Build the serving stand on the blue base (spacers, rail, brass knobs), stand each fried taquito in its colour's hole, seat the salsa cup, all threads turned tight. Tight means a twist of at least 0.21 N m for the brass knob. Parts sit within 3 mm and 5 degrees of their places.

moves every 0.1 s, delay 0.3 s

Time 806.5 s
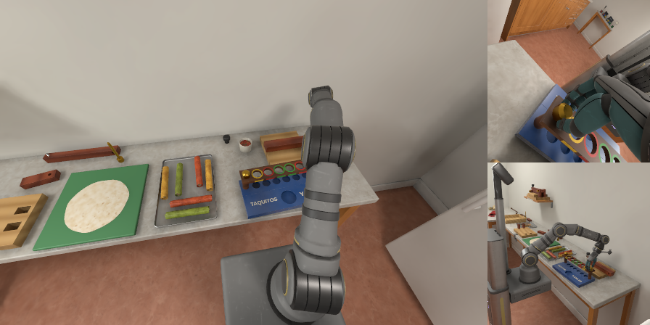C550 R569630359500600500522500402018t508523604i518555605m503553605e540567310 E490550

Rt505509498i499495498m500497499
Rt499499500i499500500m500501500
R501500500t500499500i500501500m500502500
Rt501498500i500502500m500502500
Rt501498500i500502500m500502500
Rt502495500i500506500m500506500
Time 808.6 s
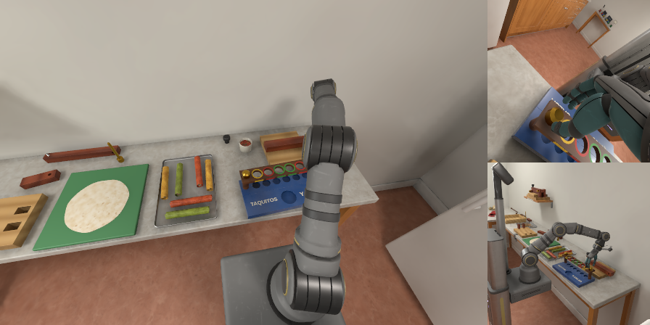C550 R569624359500600500521500402034t512516605i518562605m503562606e540566310 E490550

hold
hold
hold
Rt500497501i499504501m500497498
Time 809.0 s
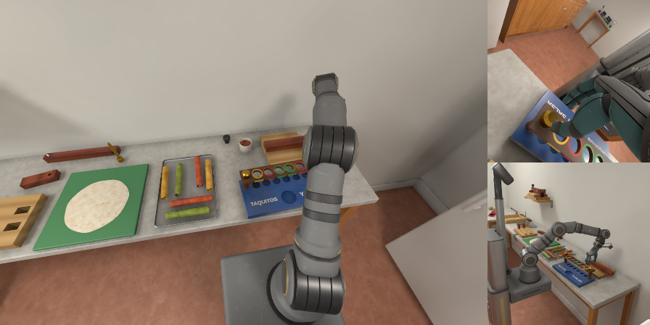C550 R569620359500600500521500402034t512516605i518562605m503562606e540565309 E490550

Rt500489501i498513501m500485489
Rt500480500i496518500m501477474
Rt501478498i496521498m502481467
Rt501483497i497515497m501490473
Rt500491498
Rm500498494
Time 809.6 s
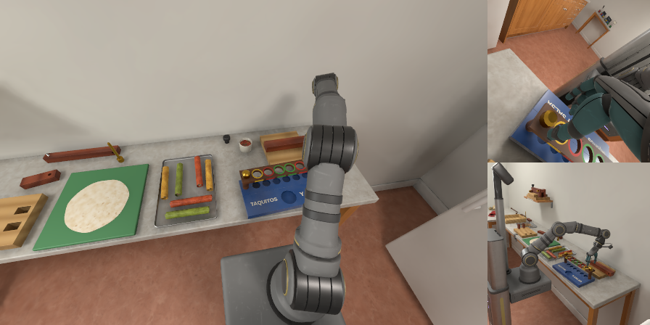C550 R569620359500600500521500402046t512502606i515578606m504542587e540565309 E490550

Rt500499500m500500495
hold
hold
R490498499501496498500t500503501i500492502
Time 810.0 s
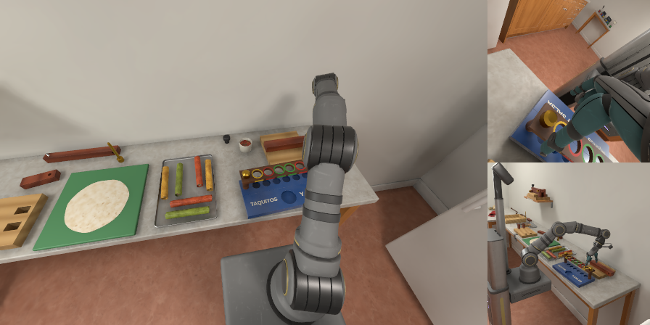C550 R569620359500600500521500402061t512489603i513589604m505536566e540565309 E490550

R479497497501491496500t500508501i500486502
R465496494502485494500t500512501i500484501
R457496492502482492500t500512500i500488500
R452496492503480492500t500511500i500489500
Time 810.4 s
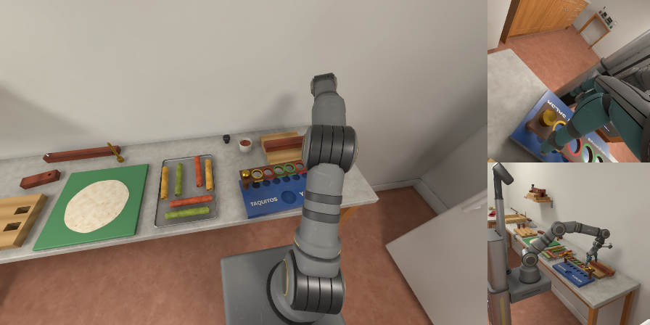C550 R568620358501600501523500403057t513491604i513585605m505537563e539565308 E490550

R450497492504479492500t500511500i500488500
R451498492505479492500t500513500i500495500
R451498491505479492500t500511500i500495500
R451498491505480493500t500501500i500495500
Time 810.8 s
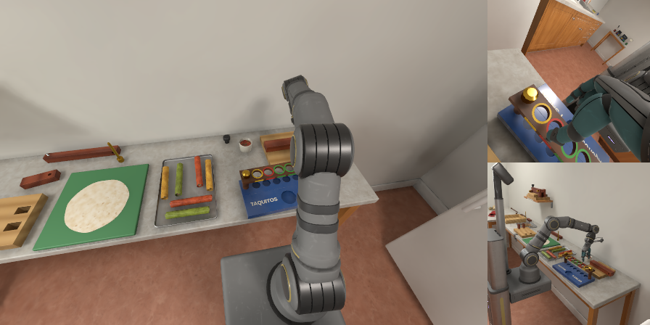C550 R553619356510599505544500410034t513506605i513568605m505537563e531558301 E490550

R451498491506480494500t500510498i501484497m500500498
R452498492506480494500t500502500i500499500m501500500
R452498491507479494500t500509499i500494499m501500500
R452498491507479495500t500499501i499506501m500500501
